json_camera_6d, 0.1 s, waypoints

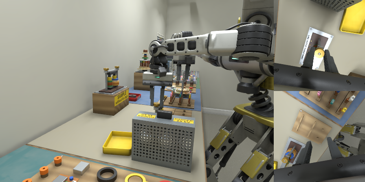R 247 -72 970, -2 97 22, 91 -7 41, 41. L 78 48 710, -2 98 22, -98 -6 18, 25. Base. Camera 335, 2 -98 -22
{"right": {"position": [0.247, -0.072, 0.970], "rotation": [-0.418, -0.213, 0.883, 0.908, -0.072, 0.412], "gripper": 0.041}, "left": {"position": [0.078, 0.048, 0.710], "rotation": [-0.192, 0.209, -0.959, -0.981, -0.063, 0.183], "gripper": 0.025}, "base": [0.000, 0.000, 0.000]}

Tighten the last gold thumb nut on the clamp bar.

{"right": {"position": [0.246, -0.072, 0.971], "rotation": [-0.413, -0.210, 0.886, 0.911, -0.070, 0.408], "gripper": 0.041}, "left": {"position": [0.077, 0.047, 0.712], "rotation": [-0.808, 0.110, -0.579, -0.589, -0.191, 0.785], "gripper": 0.015}, "base": [0.000, 0.000, 0.000]}
